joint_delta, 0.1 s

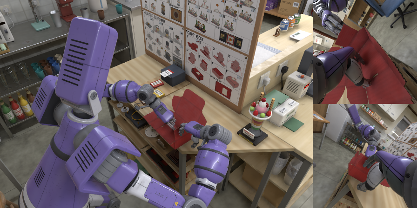R joints 61 43 -23 103 100 -83 -53, 458 -134 943, 1 29 -96, 2 96 29, 63, tips 15 9 124, 24 84 125, 6 90 126, -10 40 66. L joints 76 42 -61 110 67 -56 -39, 496 47 866, 36 -1 -93, -2 100 -2, 37, tips 12 -11 124, 15 -83 126, 6 -43 74, -10 -40 66. Torso joints 414. Base. Camera -54 -660 1800, 42 62 -66, 80 -60 -6

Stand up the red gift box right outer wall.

R510494494492498493499501t500500500i500501500m500500499r500500500 L492496493488499504494497t507496501i501500500m500500500r500500500
